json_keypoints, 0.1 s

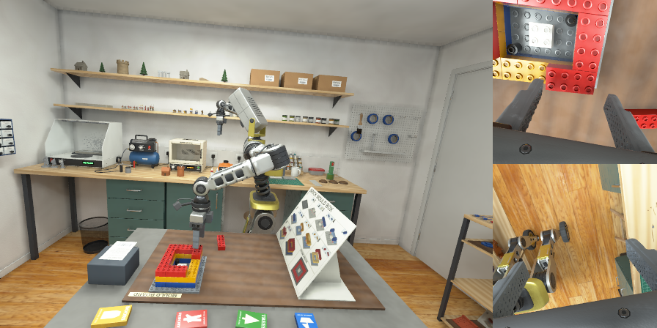R 297 -358 1283, 0 0 -100, 0 -100 0, 110. L 259 543 933, 2 0 -100, -7 -100 0, 69. Base. Camera 118 1319 1379, -2 -98 -18, -100 1 7
{"right": {"points": [297.3, -357.8, 1402.9, 297.2, -292.9, 1282.8, 297.3, -422.9, 1283.0]}, "left": {"points": [255.9, 543.1, 1052.5, 255.7, 498.6, 932.4, 262.0, 587.7, 932.6]}, "base": [0.0, 0.0, 0.000]}

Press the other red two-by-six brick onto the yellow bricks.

{"right": {"points": [296.9, -357.9, 1402.7, 296.9, -293.0, 1282.7, 297.0, -423.0, 1282.8]}, "left": {"points": [238.7, 523.0, 1074.0, 237.1, 483.2, 954.5, 260.0, 556.4, 954.4]}}
